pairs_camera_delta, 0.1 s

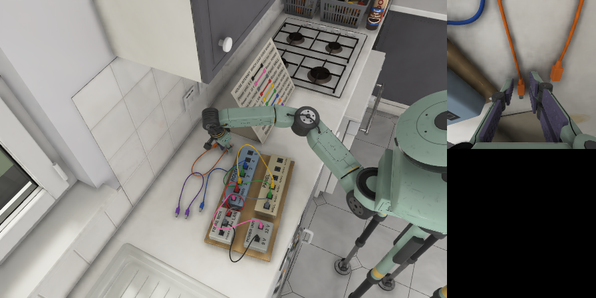R 14 -8 1495, 25 43 87, -69 -54 47, 27. Base. Camera 1197, -6 -61 -79

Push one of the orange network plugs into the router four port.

position x=+0 y=+1 z=+1 rotation rx=-0.1 ry=+0.0 rz=-0.1 grip=-27 | base forward=+0 left=+0 turn_left=+0.0
